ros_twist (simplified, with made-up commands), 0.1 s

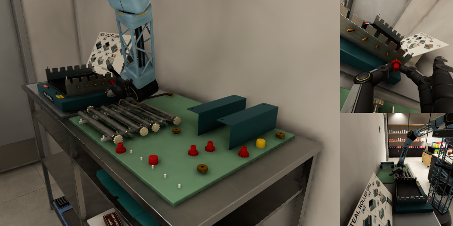R 598 -103 103, 47 86 -18, 76 -30 57, 11, tips 0 -19 175, 30 105 172, 0 16 177, -30 104 173. Base. Camera -227 -853 384, 81 47 -36, 50 -86 0

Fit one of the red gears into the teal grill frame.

twist: {linear: {x: 0.022, y: 0.053, z: 0.002}, angular: {x: 0.01, y: -0.05, z: -0.02}}
gripper: {position: 0.000}
thumb: {thumb_x: 0.000, thumb_y: 0.000, thumb_z: 0.000}
index: {index_x: 0.000, index_y: 0.000, index_z: 0.000}
middle: {middle_x: 0.000, middle_y: 0.000, middle_z: 0.000}
ring: {ring_x: 0.000, ring_y: 0.000, ring_z: 0.000}
cmd_vel: {linear: {x: 0.000, y: 0.000}, angular: {z: 0.00}}
